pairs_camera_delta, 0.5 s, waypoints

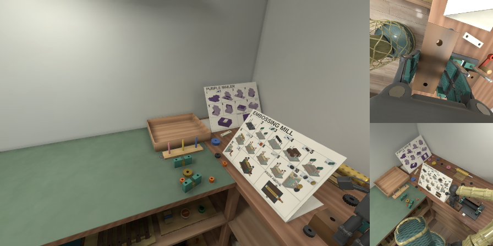R 409 275 378, -1 88 48, 94 -15 29, 59. Base. Camera 599, 0 -88 -47

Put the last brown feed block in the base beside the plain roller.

position x=+86 y=+57 z=-53 rotation rx=-0.3 ry=-0.5 rz=-0.4 grip=-12 | base forward=+0 left=+0 turn_left=+0.0
